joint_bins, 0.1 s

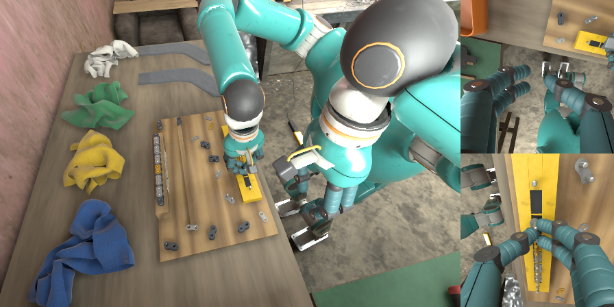R joints 147 38 -94 95 120 -84 89, 437 31 57, -10 -8 -99, 99 -12 -9, 0, tips 0 -7 145, 12 7 147, -12 7 146. L joints 156 84 -84 109 -55 107 -27, 420 221 224, 0 0 -100, 0 -100 0, 16, tips 0 17 145, 12 -16 147, -12 -16 147. Torso joints 293. Base. Camera 601 334 550, -23 -57 -79, -93 38 1

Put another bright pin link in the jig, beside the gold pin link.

127 127 128 128 127 129 128 0 128 128 128 128 128 128 128 128 128 128 128 128 128 128 128 128 33 128 128 128 128 128 128 128 128 128 128 128 128 128
